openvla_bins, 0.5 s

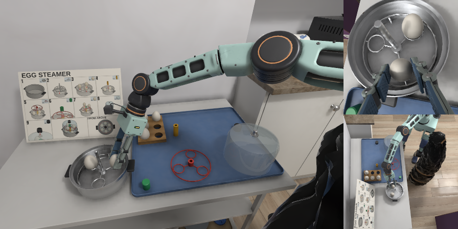R -195 154 628, -41 88 23, -52 -43 74, 41. Base. Camera 544, 0 -82 -57

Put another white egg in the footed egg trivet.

128 128 128 128 128 128 91 128 128 128
